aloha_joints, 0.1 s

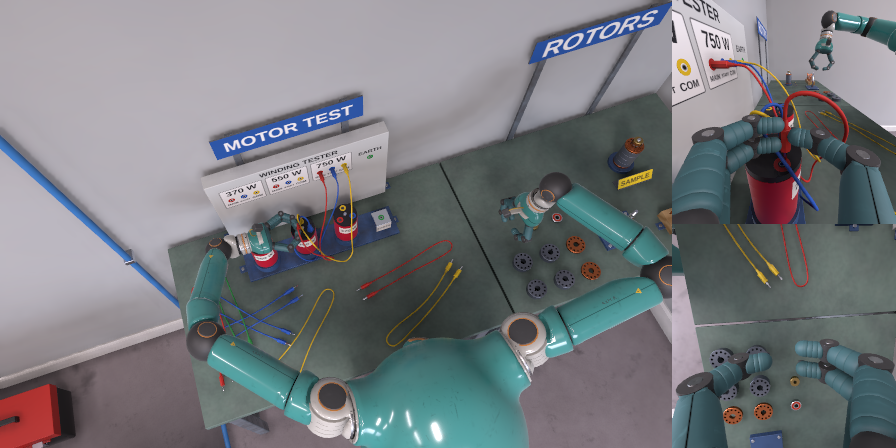R joints 100 117 -67 120 118 -79 27, 398 -377 193, 10 20 -98, 100 0 10, 22, tips 0 -20 129, 12 19 130, -12 19 131. L joints 100 73 -95 71 17 71 154, 586 174 187, 1 -100 -8, -100 -1 -5, 4, tips 0 12 130, 12 -8 130, -12 -9 131. Torso joints 393. Base. Camera -72 202 1548, 42 -9 -90, -30 -95 -5
[1.745, 1.272, -1.655, 1.245, 0.288, 1.238, 2.681, 0.03, 0.000, 0.012, 0.130, 0.012, -0.008, 0.130, -0.012, -0.009, 0.131, 1.745, 2.040, -1.169, 2.087, 2.053, -1.374, 0.478, 0.18, 0.000, -0.020, 0.129, 0.012, 0.019, 0.130, -0.012, 0.019, 0.131, 0.393, 0.000, 0.000, 0.000]

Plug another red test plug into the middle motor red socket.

[1.752, 1.281, -1.653, 1.263, 0.287, 1.228, 2.686, 0.00, 0.000, -0.003, 0.120, 0.012, 0.003, 0.123, -0.012, 0.005, 0.123, 1.744, 2.040, -1.169, 2.087, 2.054, -1.375, 0.478, 0.18, 0.000, -0.020, 0.129, 0.012, 0.019, 0.130, -0.012, 0.019, 0.130, 0.393, 0.000, 0.000, 0.000]
